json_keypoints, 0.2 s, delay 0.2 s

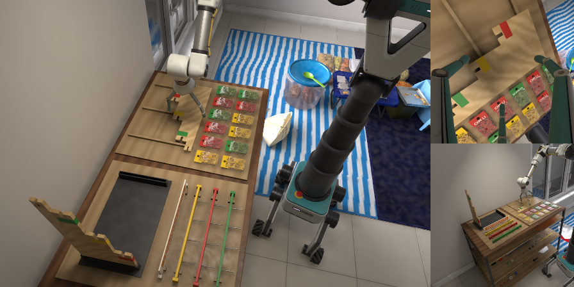R 187 -659 90, -33 -8 -94, -67 72 17, 167, tips 0 -91 199, 78 45 200, -78 45 199. Base. Camera 1004 -156 1020, -57 -25 -79, -45 89 4
{"arm": {"points": [227.1, -648.9, 203.2, 249.8, -726.5, 74.2, 124.7, -590.8, 106.7], "thumb": [0.0, -90.6, 199.4], "index": [77.7, 44.9, 199.7], "middle": [-78.0, 45.0, 199.3]}, "base": [0.0, 0.0, 0.000]}

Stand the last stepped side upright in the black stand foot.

{"arm": {"points": [226.5, -649.0, 194.8, 249.7, -727.1, 66.1, 124.3, -591.2, 97.8], "index": [77.5, 44.8, 199.8], "middle": [-78.4, 45.1, 199.2]}, "base": [0.2, -0.2, 0.000]}
